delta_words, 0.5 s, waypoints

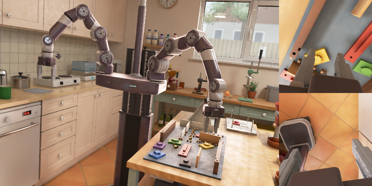R -549 223 1465, 0 100 0, -93 0 36, 94. L 391 356 1148, 1 100 1, -100 1 3, 38. Base. Camera 486, 2 18 98, 100 -10 0

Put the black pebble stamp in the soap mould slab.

R left 1 tipaway 0 L left 129 down 15 near 138 cw 14 B500500500
